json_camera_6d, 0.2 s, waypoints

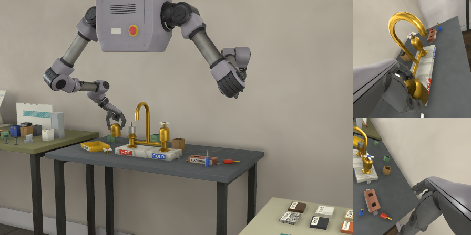R 279 -109 2195, 0 99 15, -8 -14 99, 96, tips 15 -12 123, 26 105 124, 5 106 125, -16 106 122, -40 102 103. L -334 53 2451, 0 99 15, -96 4 -27, 47, tips 15 -16 124, 23 -77 125, 5 -79 125, -12 -42 56, -28 -40 51. Base. Camera 561, 0 -99 -14
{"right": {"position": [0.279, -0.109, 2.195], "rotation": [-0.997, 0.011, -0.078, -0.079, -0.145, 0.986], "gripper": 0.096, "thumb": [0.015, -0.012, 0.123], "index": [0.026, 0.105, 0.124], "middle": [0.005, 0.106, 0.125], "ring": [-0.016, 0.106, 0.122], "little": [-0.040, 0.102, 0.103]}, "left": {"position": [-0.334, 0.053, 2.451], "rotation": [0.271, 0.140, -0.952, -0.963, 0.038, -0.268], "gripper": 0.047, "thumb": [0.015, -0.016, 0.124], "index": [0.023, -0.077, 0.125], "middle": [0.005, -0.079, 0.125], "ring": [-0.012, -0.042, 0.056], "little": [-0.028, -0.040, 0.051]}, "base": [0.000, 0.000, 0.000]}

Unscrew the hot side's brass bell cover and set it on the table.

{"right": {"position": [0.279, -0.109, 2.195], "rotation": [-0.998, 0.012, -0.069, -0.071, -0.144, 0.987], "gripper": 0.096, "thumb": [0.015, -0.012, 0.123], "index": [0.026, 0.105, 0.124], "middle": [0.005, 0.106, 0.125], "ring": [-0.016, 0.106, 0.122], "little": [-0.040, 0.102, 0.103]}, "left": {"position": [-0.355, 0.099, 2.442], "rotation": [0.273, 0.140, -0.952, -0.962, 0.037, -0.270], "gripper": 0.033, "thumb": [0.018, -0.046, 0.117], "index": [0.022, -0.063, 0.123], "middle": [0.005, -0.064, 0.121], "ring": [-0.012, -0.042, 0.056], "little": [-0.027, -0.040, 0.051]}, "base": [0.000, 0.000, 0.000]}
